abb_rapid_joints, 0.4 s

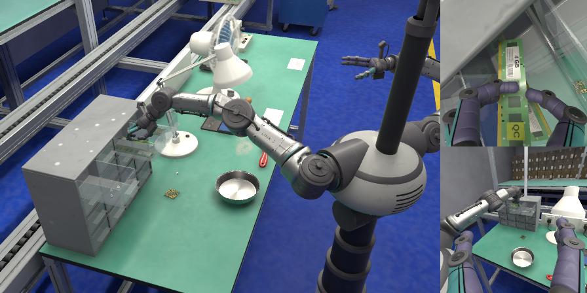R joints 147 80 76 137 -32 -26 71, 229 -86 466, 33 94 -7, 94 -33 3, 83, tips 0 -50 96, 8 49 97, -8 49 97. L joints 110 14 -59 37 -144 52 -123, 458 495 266, 27 54 -80, 18 -84 -51, 15, tips 0 17 84, 8 -1 83, -8 -18 86. Torso joints 331. Camera -590 749 1022, 71 -37 -60, -46 -89 0
T_ROB_R: MoveAbsJ [146.8,80.3,75.9,136.5,-32.5,-26.2,70.6], vmax, fine, tool0;
T_ROB_R: g_MoveTo 83.2;
T_ROB_R: Set_thumb [0.0,-49.8,96.1];
T_ROB_R: Set_index [7.6,49.0,96.9];
T_ROB_R: Set_middle [-7.6,49.0,96.9];
T_ROB_L: MoveAbsJ [110.4,13.7,-59.4,37.1,-144.5,51.9,-122.8], vmax, fine, tool0;
T_ROB_L: g_MoveTo 15.3;
T_ROB_L: Set_thumb [0.0,16.9,84.4];
T_ROB_L: Set_index [7.6,-1.0,82.9];
T_ROB_L: Set_middle [-7.6,-18.3,85.7];
Set_torso [331.4];

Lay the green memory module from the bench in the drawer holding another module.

T_ROB_R: MoveAbsJ [146.8,80.3,75.9,136.5,-32.4,-26.2,70.6], vmax, fine, tool0;
T_ROB_L: MoveAbsJ [110.8,9.8,-59.8,49.2,-133.4,40.5,-130.6], vmax, fine, tool0;
T_ROB_L: g_MoveTo 0.2;
T_ROB_L: Set_thumb [0.0,12.0,81.7];
T_ROB_L: Set_index [7.6,-1.2,82.6];
T_ROB_L: Set_middle [-7.6,-10.0,81.9];
